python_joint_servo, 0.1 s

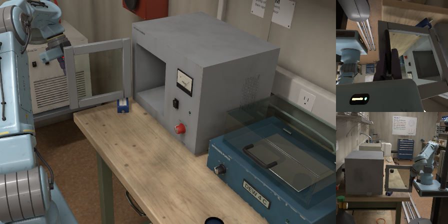R joints -76 43 -22 69 -41 106 94, 357 473 1063, 17 -44 -88, 93 37 0, 11. Torso joints 520. Camera -26 -685 1646, 48 70 -53, 84 -55 4
arm.servo_j([-1.323, 0.754, -0.378, 1.196, -0.715, 1.850, 1.638])
arm.gripper.move(0.011)
torso.move(0.520)

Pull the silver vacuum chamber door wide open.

arm.servo_j([-1.294, 0.836, -0.390, 1.029, -0.730, 2.001, 1.607])
arm.gripper.move(0.000)
